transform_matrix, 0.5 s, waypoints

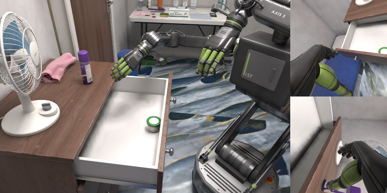R 588 -398 956, 59 -51 -63, 70 71 8, 83, tips 15 -1 125, 21 96 126, 4 97 125, -12 98 122, -28 98 106. L 425 -34 1093, 0 0 -100, -100 0 0, 96, tips 15 12 123, 21 -106 124, 4 -106 125, -13 -107 122, -28 -104 102. Camera 1019 382 1445, -49 -66 -57, -80 60 0
right matrix: -0.407 0.696 0.591 0.588 0.483 0.713 -0.507 -0.398 -0.775 0.079 -0.627 0.956; gripper: 0.083; thumb: 0.015 -0.001 0.125; index: 0.021 0.096 0.126; middle: 0.004 0.097 0.125; ring: -0.012 0.098 0.122; little: -0.028 0.098 0.106
left matrix: 0.001 -1.000 -0.002 0.425 -1.000 -0.001 0.001 -0.034 -0.001 0.002 -1.000 1.093; gripper: 0.096; thumb: 0.015 0.012 0.123; index: 0.021 -0.106 0.124; middle: 0.004 -0.106 0.125; ring: -0.013 -0.107 0.122; little: -0.028 -0.104 0.102

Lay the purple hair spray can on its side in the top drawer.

right matrix: -0.211 0.708 0.674 0.613 0.248 0.706 -0.664 -0.456 -0.945 0.028 -0.324 0.977; gripper: 0.077; thumb: 0.015 0.006 0.126; index: 0.021 0.092 0.126; middle: 0.004 0.094 0.125; ring: -0.012 0.097 0.122; little: -0.028 0.097 0.107
left matrix: 0.001 -1.000 -0.001 0.426 -1.000 -0.001 0.000 -0.034 0.000 0.001 -1.000 1.093
